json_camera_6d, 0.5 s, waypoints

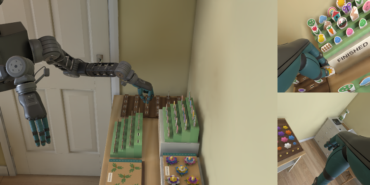R -326 129 1091, -1 85 53, 48 47 -74, 96, tips 15 -12 123, 21 106 124, 4 106 125, -13 107 122. L 43 45 1782, 11 84 52, -99 9 7, 0, tips 14 -39 124, 24 -52 126, 6 -54 125, -10 -43 56. Base. Camera 1151, 1 -85 -53
{"right": {"position": [-0.326, 0.129, 1.091], "rotation": [0.879, -0.241, 0.411, 0.476, 0.468, -0.744], "gripper": 0.096, "thumb": [0.015, -0.012, 0.123], "index": [0.021, 0.106, 0.124], "middle": [0.004, 0.106, 0.125], "ring": [-0.013, 0.107, 0.122]}, "left": {"position": [0.043, 0.045, 1.782], "rotation": [-0.012, 0.528, -0.849, -0.994, 0.088, 0.069], "gripper": 0.000, "thumb": [0.014, -0.039, 0.124], "index": [0.024, -0.052, 0.126], "middle": [0.006, -0.054, 0.125], "ring": [-0.010, -0.043, 0.056]}, "base": [0.000, 0.000, 0.000]}

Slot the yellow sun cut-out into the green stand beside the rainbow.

{"right": {"position": [-0.326, 0.129, 1.091], "rotation": [0.879, -0.242, 0.411, 0.476, 0.468, -0.744], "gripper": 0.096, "thumb": [0.015, -0.012, 0.123], "index": [0.021, 0.106, 0.124], "middle": [0.004, 0.106, 0.125], "ring": [-0.013, 0.107, 0.122]}, "left": {"position": [0.005, 0.118, 1.642], "rotation": [0.019, 0.529, -0.848, -0.994, 0.101, 0.041], "gripper": 0.000, "thumb": [0.017, -0.051, 0.121], "index": [0.022, -0.045, 0.124], "middle": [0.006, -0.049, 0.123], "ring": [-0.010, -0.043, 0.056]}, "base": [0.000, 0.000, 0.000]}
